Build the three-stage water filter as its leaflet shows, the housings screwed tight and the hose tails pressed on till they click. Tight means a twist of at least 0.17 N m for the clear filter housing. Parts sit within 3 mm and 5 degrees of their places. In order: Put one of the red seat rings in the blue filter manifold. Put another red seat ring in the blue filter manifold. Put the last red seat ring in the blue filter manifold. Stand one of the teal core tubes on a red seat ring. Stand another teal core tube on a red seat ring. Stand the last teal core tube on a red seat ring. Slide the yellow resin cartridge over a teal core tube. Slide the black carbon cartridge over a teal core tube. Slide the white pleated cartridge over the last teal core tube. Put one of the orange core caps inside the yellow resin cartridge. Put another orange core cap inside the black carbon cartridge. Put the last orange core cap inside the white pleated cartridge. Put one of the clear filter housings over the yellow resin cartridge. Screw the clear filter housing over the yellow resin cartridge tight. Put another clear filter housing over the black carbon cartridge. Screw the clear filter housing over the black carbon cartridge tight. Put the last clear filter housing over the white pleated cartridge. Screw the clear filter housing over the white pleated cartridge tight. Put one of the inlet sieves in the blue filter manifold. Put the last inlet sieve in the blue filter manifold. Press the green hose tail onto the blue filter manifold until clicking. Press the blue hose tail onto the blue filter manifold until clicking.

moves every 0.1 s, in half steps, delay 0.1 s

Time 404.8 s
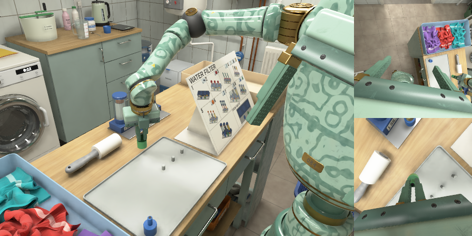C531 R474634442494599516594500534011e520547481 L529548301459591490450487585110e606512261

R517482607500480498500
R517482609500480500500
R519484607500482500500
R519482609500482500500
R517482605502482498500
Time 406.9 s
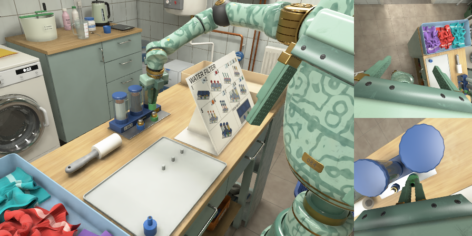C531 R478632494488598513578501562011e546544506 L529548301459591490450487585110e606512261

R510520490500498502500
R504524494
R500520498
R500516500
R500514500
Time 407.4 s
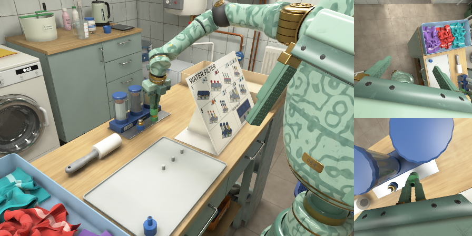C531 R479637493487598513578502563011e544545505 L529548301459591490450487585110e606512261

R502514500
R502514500
hold
R500504500
hold
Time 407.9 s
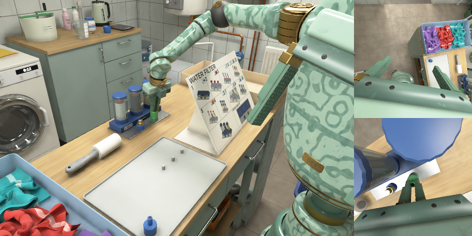C531 R479640492487598513578502563011e543546505 L529548301459591490450487585110e606512261

hold
R500512502
R500518502
R500524502
R500530502
R500532502498500498500
hold
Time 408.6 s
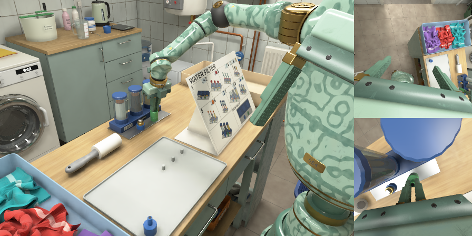C531 R479640493486598514578502562011e543546504 L530548301459591490450486585110e606512261

hold
R500520500
R500512500
R500504500
R500496500
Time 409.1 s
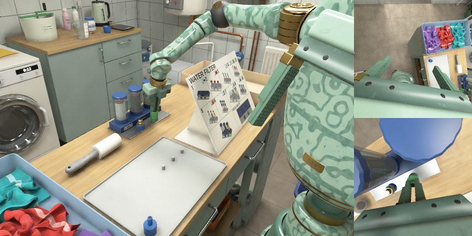C531 R479640493487598514578502562011e543546504 L529548301459591490450487585110e606512261

R500494500
hold
hold
R500494498498500500511
hold
hold
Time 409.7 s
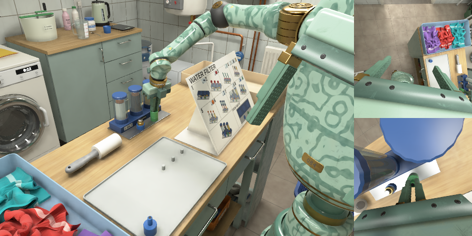C531 R479640492487598513578502563022e544546505 L529547301459591490450487585110e606512261

hold
R500492500
R500476500
R502456490
R503442468
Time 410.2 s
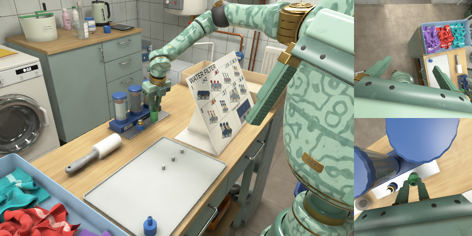C531 R479636492487598513578502563022e546545506 L529548301459591490450487585110e606512261

R503448440500500500504
R504476412502500498500
R503496392e451494470
R503504386
R505502388
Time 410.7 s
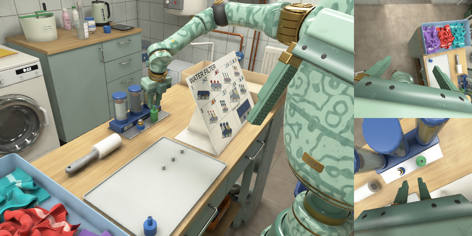C531 R480628469487598514578501563026e539543502 L529547301459591490450487585110e606511261

R507504390500498498500
R505504390
R505504388
R505502388
R505502388
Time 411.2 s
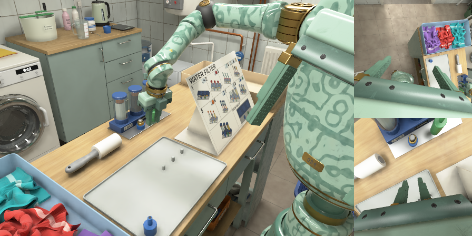C531 R481629443488598514577500563026e524545487 L529548301459591490450487585110e606511261

R507504390500498500500
R505502390e452506416
R505502388e456506410
R505502388e462506408
R505502388
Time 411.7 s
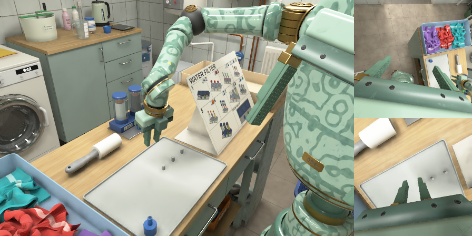C531 R483630411489598514577500564026e512546464 L529548301459591490450487585110e606511261

R505502390
R505502388498498500500
R505502388
R505502390
R505502388
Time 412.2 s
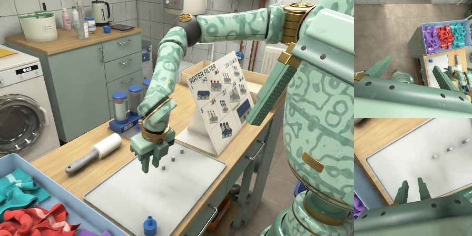C531 R484631381489598514577499564026e508550438 L529548301459591490450487585110e606511261

R505502390500498502500
R505502392
R504500408498498502500
R503500436
R500500464
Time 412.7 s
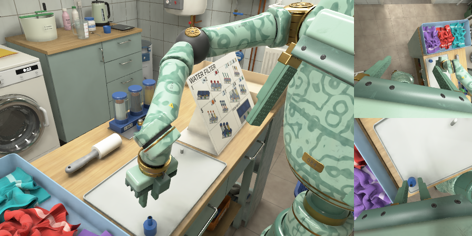C531 R486632358489598514576499565026e512553414 L529548301459591490450487585110e606511261

hold
hold
hold
hold
hold
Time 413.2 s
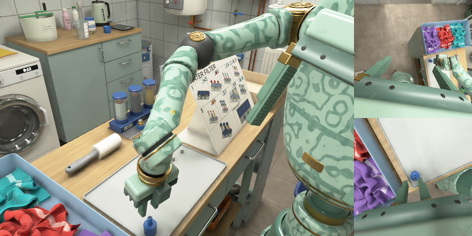C531 R486632355489598513576500565026e513553412 L529548301459591490450487585110e606512261

R502514502
R504532506
R506550506
R504558504
R504548502
R502530500
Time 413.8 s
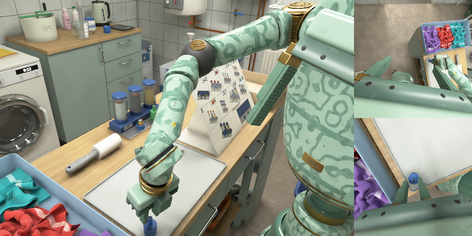C531 R486643356489598513576500565026e515561410 L529548301459591490450487585110e606512261

R500512500
hold
R502500502
R502498502500500500474
hold
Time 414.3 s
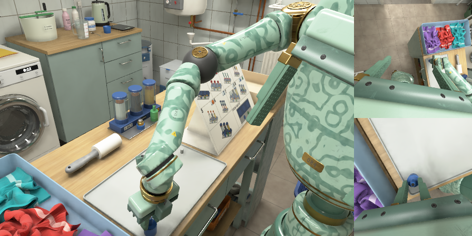C531 R486645356489598513576500565026e516562410 L529548301459591490450487585110e606512261

hold
hold
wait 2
R500484500
R498468508
R496460538
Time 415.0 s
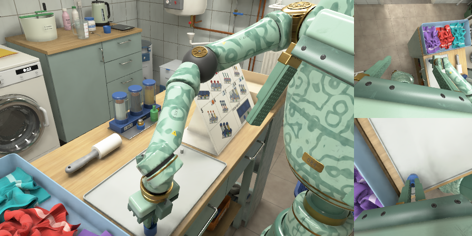C531 R486643356489598513576500565011e515560412 L529548301459591490450487585110e606512261

R495464570
R490472597
R489482609e478482605
R489488613
R489488613
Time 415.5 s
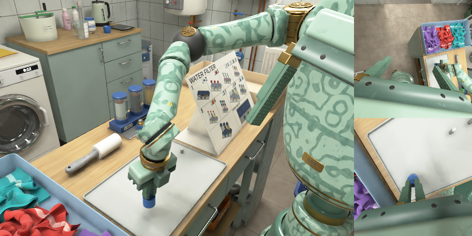C531 R484636377488598513576501565011e508553436 L529548301459591490450487585110e606511261

R489488611
R489490611502500498500
R489488611
R489488613
R489488613
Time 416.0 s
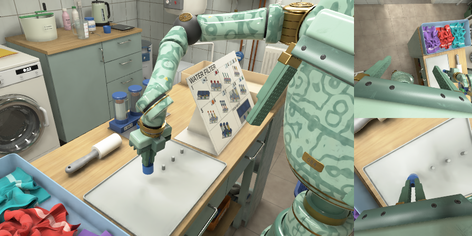C531 R481633405488598513576500566011e511548462 L529548301459591490450487585110e606512261

R489488609
R489488609
R489488609500498498500
R489486609
R489488609
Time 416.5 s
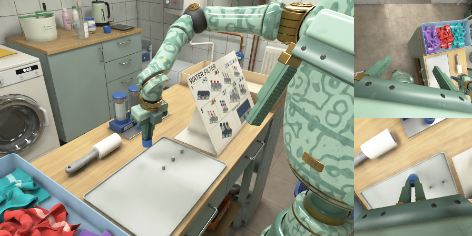C531 R477630434489599512575500566011e521544483 L529548301459591490450487585110e606512261

R489488611
R489488609
R485490607
R477496607
R462506598
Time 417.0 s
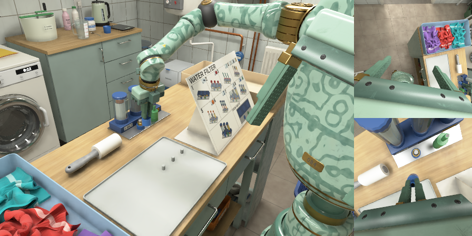C531 R474627463489599512575500566011e533543497 L529548301459591490450487585110e606511261

R452516584
R454516558
R465512534
R483506513
hold
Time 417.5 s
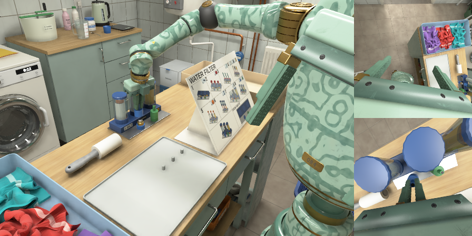C531 R463631479489599512575500566011e531545494 L529548301459591490450487585110e606511261

hold
hold
hold
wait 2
R510502492
R517508483500500502500
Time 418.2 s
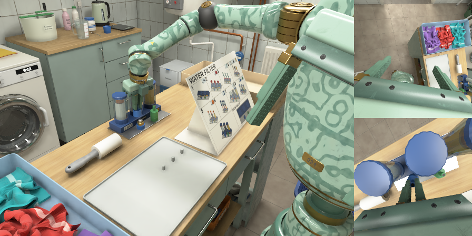C531 R463631479488599513575500566011e531545495 L529548301459591490450487585110e606511261

R517516483
R514522489498500502500
R506522494
R502520500
R500518500
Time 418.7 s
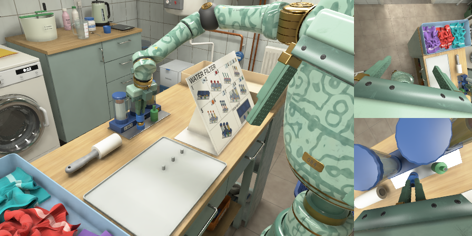C531 R466636476487598512575502566011e531547495 L529548301459591490450487585110e606511261

R502516500
R502514500
R500512500
R500508500
hold
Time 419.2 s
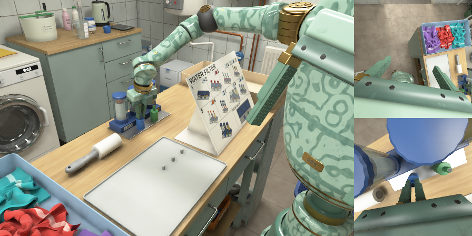C531 R466639476487598512575502566011e530548494 L529548301459591490450487585110e606511261

hold
R500512500
R500518500
R500524500
R500528500
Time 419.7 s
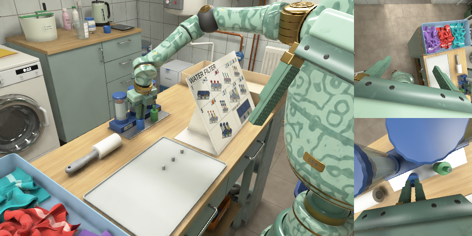C531 R467640476487598513575502566011e530548493 L530547301459591490450486585110e606511261

R500530502
hold
hold
R500520502
R500512500
R500502500
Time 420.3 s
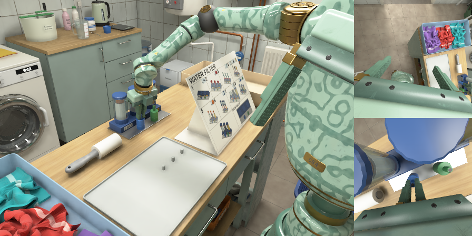C531 R467640476486598513575502566011e530548493 L530548301459591490450486585110e606512261

R500496500
R500494500
hold
R500494500500500500500
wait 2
R500494500500500500511
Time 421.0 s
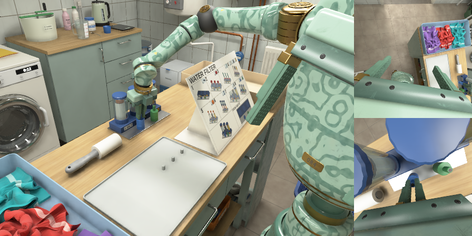C531 R467640476487598512575502566011e530548494 L529548301459591490450487585110e606511261

hold
hold
hold
R500498500
R500486500
R502468500
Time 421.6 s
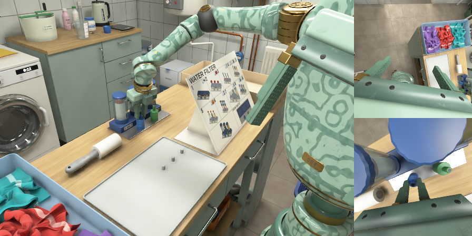C531 R466638476487598512575502566022e531547494 L529548301459591490450487585110e606511261

R506440498
R510416492
R513404487
R517400485500500498500
R521402483
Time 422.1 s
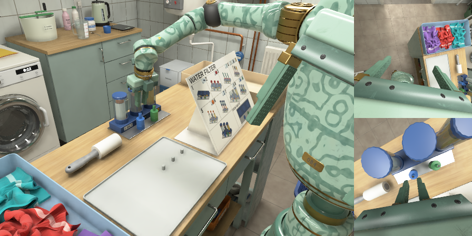C531 R469620474486598512575502566022e537542500 L529548301459591490450487585110e606511261

R521408481502500498540
R519430485502500498540
R514456489500500498540
R508480494500500498512
hold
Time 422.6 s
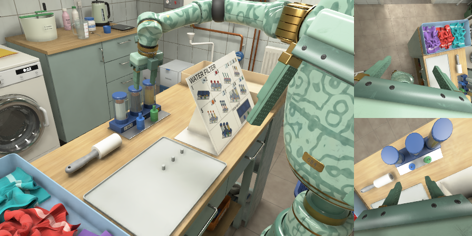C531 R473602471487598513575501567070e540540503 L529548301459591490450487585110e606511261

hold
hold
hold
hold
hold
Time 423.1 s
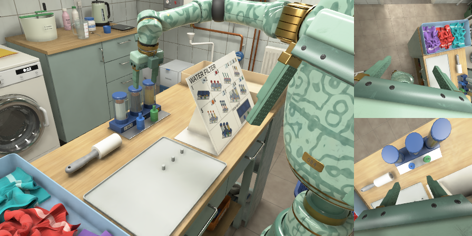C531 R473601471488598513575500567070e540540503 L529548301459591490450487585110e606511261

hold
hold
hold
hold
hold
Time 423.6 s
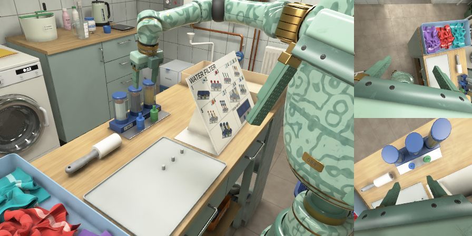C531 R473602471488598513575500567070e540540503 L529548301459591490450487585110e606511261

done
